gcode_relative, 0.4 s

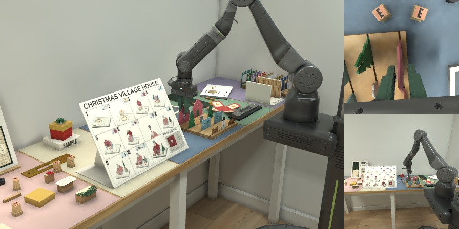R 505 233 927, 0 0 -100, 100 2 0, 18. Base. Camera -585 1718 1580, 58 -74 -34, -78 -62 2

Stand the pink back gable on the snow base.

G91 G1 X-0.4 Y0.0 Z-4.1 A0.0 B0.0 C0.0 S0.0
